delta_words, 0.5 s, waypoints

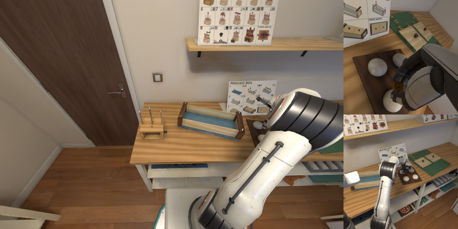R 660 608 517, 0 100 0, 92 0 40, 19, tips 21 42 176, 34 82 178, 8 84 178, -14 61 80, -31 59 72. Base. Head 0 44. Camera 1615, 0 69 72, 100 0 0

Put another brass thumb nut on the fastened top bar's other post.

R left 138 up 13 away 73 ccw 32 tipleft 1 close 14t502518495i497491497m500491496r500500500l501500500 B500500500
